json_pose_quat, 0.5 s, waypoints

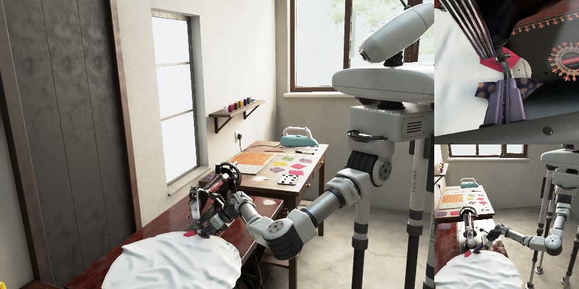R 652 -435 782, 52 -53 -67, -71 -70 0, 2. Camera 1022 838 1467, -32 -92 -24, -94 34 -5
{"arm": {"position": [0.652, -0.435, 0.782], "rotation": [0.156, 0.842, -0.354, 0.375], "gripper": 0.002}}

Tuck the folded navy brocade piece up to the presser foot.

{"arm": {"gripper": 0.023}}
